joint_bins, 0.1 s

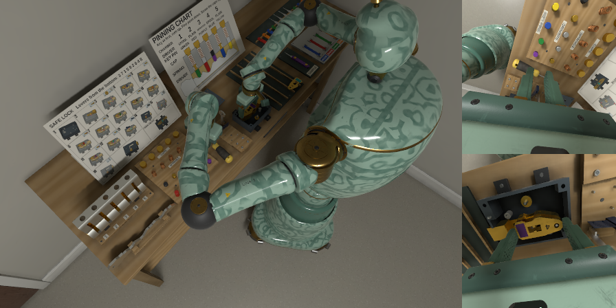R joints 94 6 -113 93 -115 79 -113, 400 17 916, -1 -1 -100, 1 100 -1, 79. L joints 86 69 -79 124 126 -115 12, 380 304 1047, 0 0 -100, 99 16 0, 20. Torso joints 377. Base. Camera 28 653 1950, 25 -37 -89, -78 -63 4

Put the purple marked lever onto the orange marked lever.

126 128 127 127 127 127 128 162 128 128 128 128 128 128 128 46 128 128 128 128
